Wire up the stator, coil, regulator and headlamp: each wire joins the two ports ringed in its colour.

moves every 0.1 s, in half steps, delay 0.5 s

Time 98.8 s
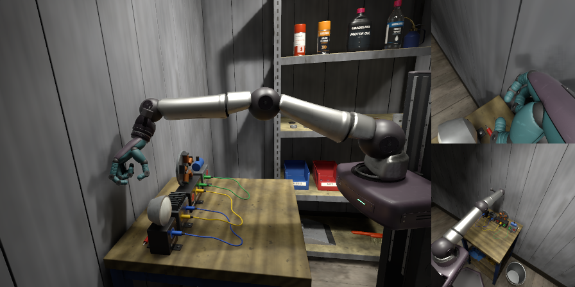C517 R436577420526589462408510462015t517526607i517568608m506543574r490540566l478539559e537529446

hold
R504508501
R504522501500498500500
R504542501
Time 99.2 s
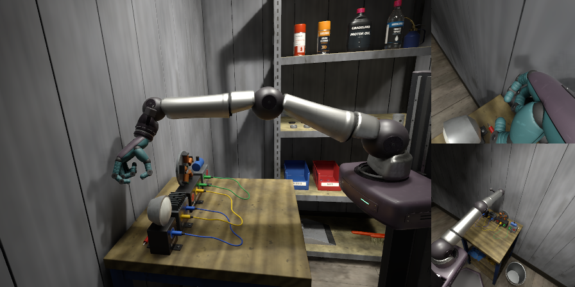C517 R438577420525589462408510462015t517526607i517568608m506543574r490540566l478539559e538530445

R504562501
R504580501500498500500
R502594501
R502598501
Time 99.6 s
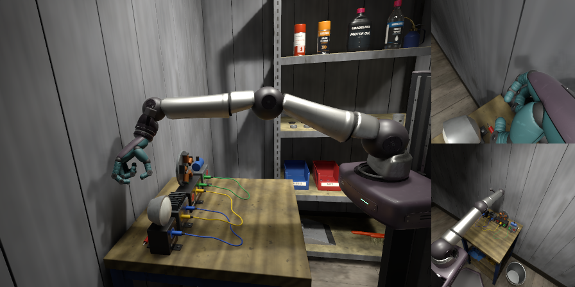C517 R438577420525589462408510462015t517526607i517568608m506543574r490540566l478539559e538529445

R504598501
R504590501
R504584501
R502574501
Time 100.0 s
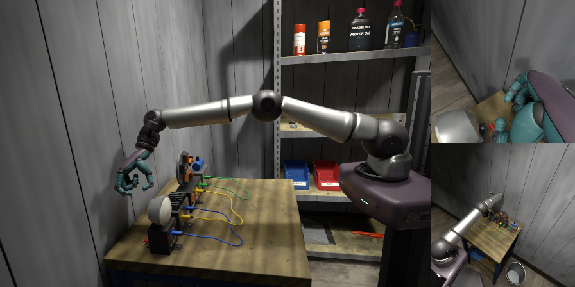C517 R438588420526589462408510461015t517526607i517568608m506543574r490540566l478539559e537532446

R502566501
R502554501
R502544501
R504534501
